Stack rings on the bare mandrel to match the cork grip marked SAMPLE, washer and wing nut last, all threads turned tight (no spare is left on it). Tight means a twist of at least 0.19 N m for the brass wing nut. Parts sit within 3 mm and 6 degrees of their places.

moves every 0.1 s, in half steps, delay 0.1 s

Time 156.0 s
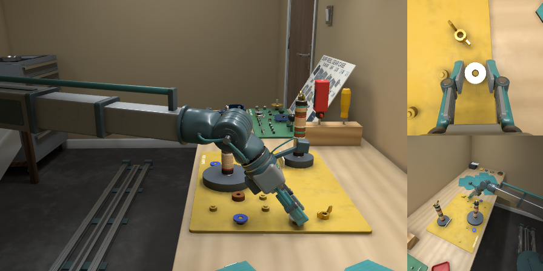C518 R546595418560580496493500400033e488549429

R476418541
R460408566
R449406585
R442406593
R442406593
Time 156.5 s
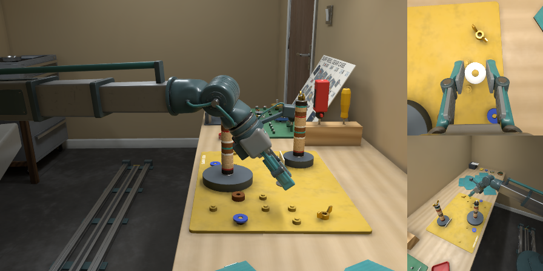C518 R538577431560580495493500400033e480533441

R442408593
R442408593
R442408593
R442408595
R442412597
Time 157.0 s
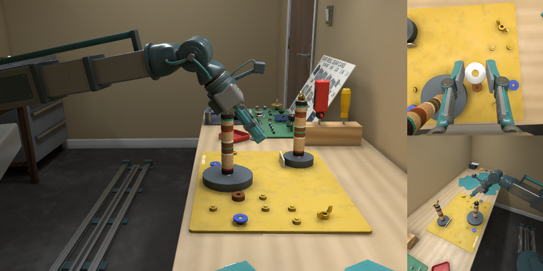C518 R526557450560580495493500400033e467516458

R440422601
R440434599
R447456587
R460478570
R476494541
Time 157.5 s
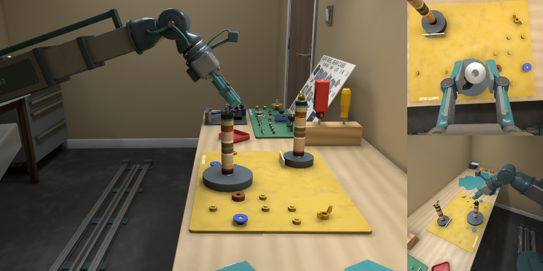C518 R514544470560580495493499400033e456506474

R489500519
hold
hold
hold
R500504500
R500506500
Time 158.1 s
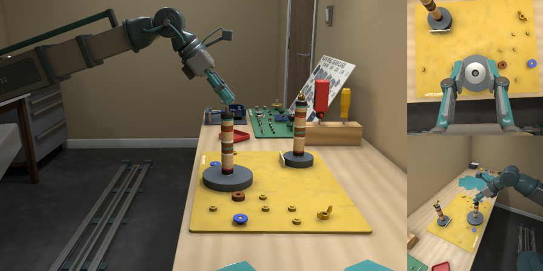C518 R512544472560580496493500400033e454506476

R500510500
R500512500
R500514500
R502512500
R500508500
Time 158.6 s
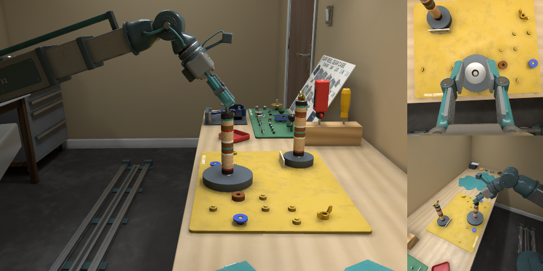C518 R512547472560580496493500400033e454508476

R498504500
R498502500
R502502500
R502504500
R500506500
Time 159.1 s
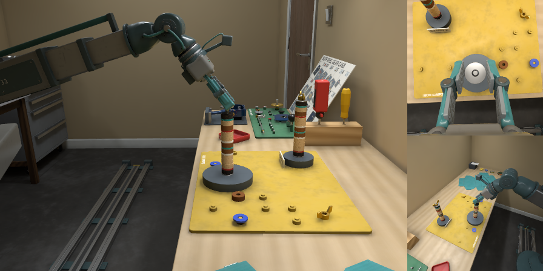C518 R512547472560580496493500400033e454509476

R500514500
R500518500
R500516500
R500510500
hold
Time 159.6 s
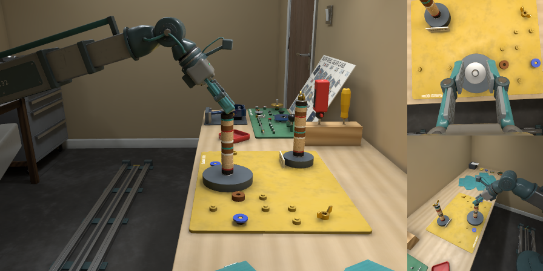C518 R512550472560580496493500400033e454511476

R500502500
hold
hold
R500500500500500500511
hold
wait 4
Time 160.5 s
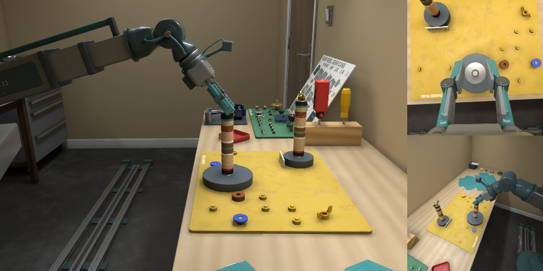C518 R513551472560580496493500400035e454511476

hold
hold
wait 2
R470492502
R444492501500498502500
R425518485498492508500
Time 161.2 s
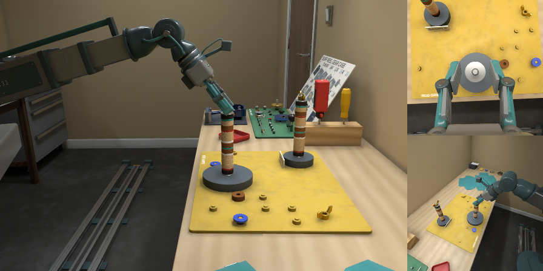C518 R509550472560580496493500400044e451511477

R430556468495484514500
R455594447493476522500
R480612433492470528500
R517610425492466532500
R547600419492466532500
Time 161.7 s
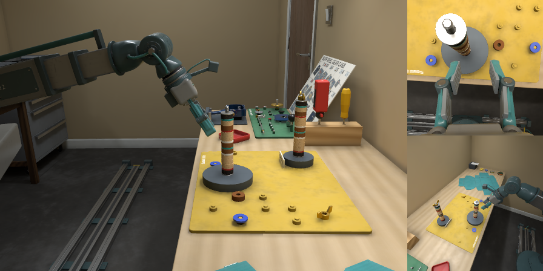C518 R500567462548588501510495401044e449521466

R577578418490466531500
R599558422490468529500
R613540427490470527500
R620532429492474526500
R622526429493474524500
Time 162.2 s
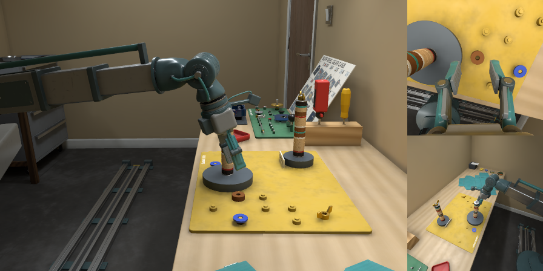C518 R520580446528596504534494406044e480527449

R624524431493474524500
R624524431493474524500
R624524431493474524500
R624524431493474524500
R620522433493474522500
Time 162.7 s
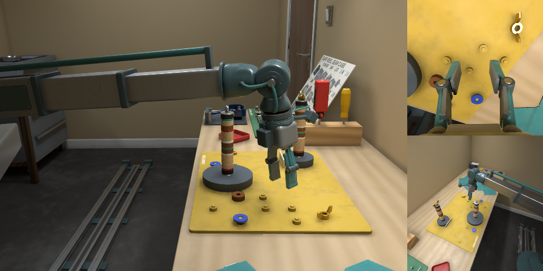C518 R546585431510599503552497415044e516530436

R604520442493480518500
R579516457495484514500
R546510475
hold
R506500496500498502500
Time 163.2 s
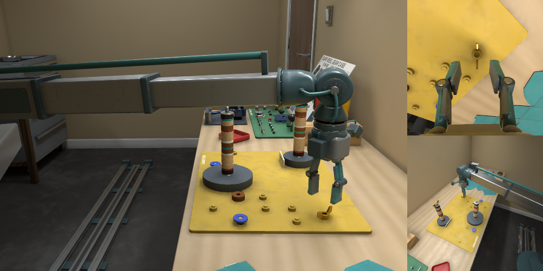C518 R562588423500600500561500421044e538532429

hold
hold
hold
R500524502500502500500
R500548500500506500500
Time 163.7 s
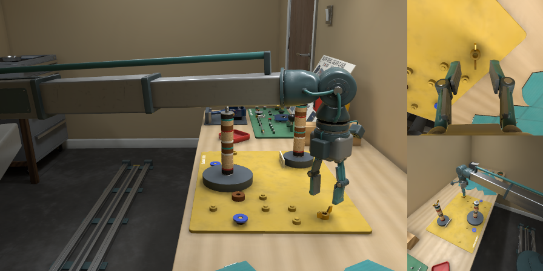C518 R562588423500600500562500421044e538532429

R502566500
R502562500
R500542500
hold
hold
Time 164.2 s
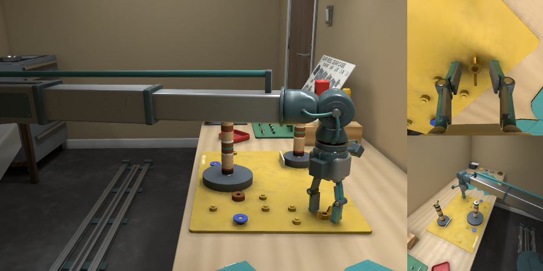C518 R562599423499600500560501420044e538542429

R500500500500500498468
hold
hold
hold
hold
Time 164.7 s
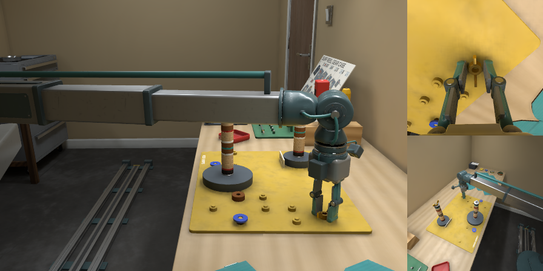C518 R562599423500600500560500420019e538542429

hold
hold
hold
R500500500500500500490
hold
hold
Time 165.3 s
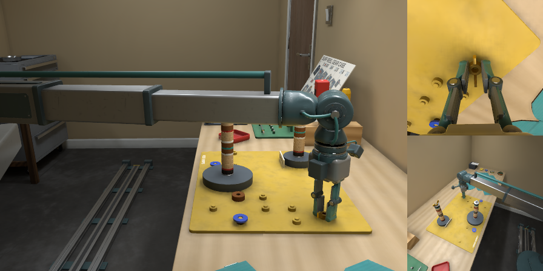C518 R562599423500600500560500420019e538542429

hold
hold
R498478502
R494454508
R476426527500496500500
R455410547500492500500
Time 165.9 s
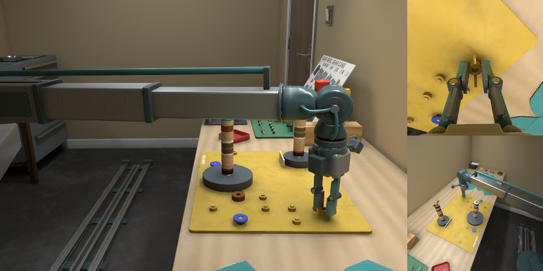C518 R561593424500600500560500420019e537537430

R438404564500488502500
R430402572500486500500
R427404574500486500500
R427404576500486500500
R427404578500486502500
